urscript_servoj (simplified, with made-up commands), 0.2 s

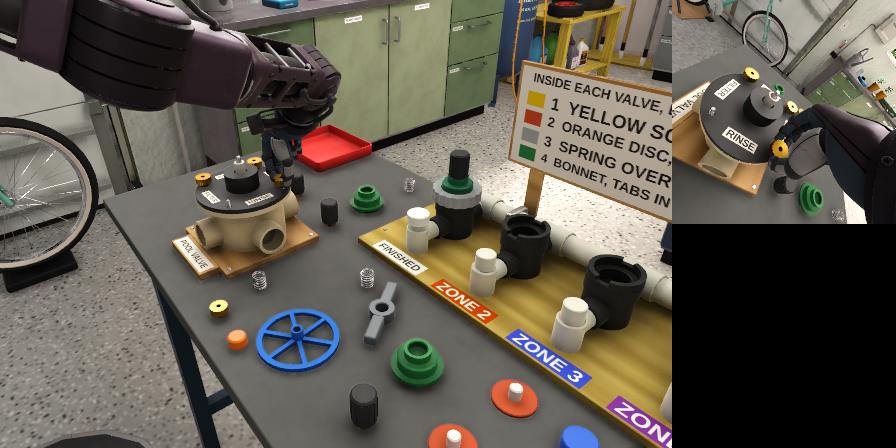R joints 44 58 -62 73 109 -55 -73, 479 -290 118, 0 0 -100, 37 93 0, 18, tips 13 23 104, 20 54 105, 6 53 105, -8 34 54, -18 33 49. Torso joints 820. Base. Camera -16 -810 471, 65 54 -53, 62 -78 -5
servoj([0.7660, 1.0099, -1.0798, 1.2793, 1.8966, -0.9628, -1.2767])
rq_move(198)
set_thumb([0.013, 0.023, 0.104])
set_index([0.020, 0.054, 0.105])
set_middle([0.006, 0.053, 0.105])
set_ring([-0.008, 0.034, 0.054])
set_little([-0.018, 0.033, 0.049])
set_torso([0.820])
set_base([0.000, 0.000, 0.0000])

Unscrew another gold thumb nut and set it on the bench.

servoj([0.7836, 1.0019, -1.0852, 1.2608, 1.9090, -1.0026, -1.3213])
rq_move(247)
set_thumb([0.013, 0.031, 0.102])
set_index([0.019, 0.047, 0.103])
set_middle([0.005, 0.048, 0.103])
set_ring([-0.008, 0.034, 0.052])
set_little([-0.017, 0.032, 0.047])
set_base([0.000, 0.000, -0.0001])
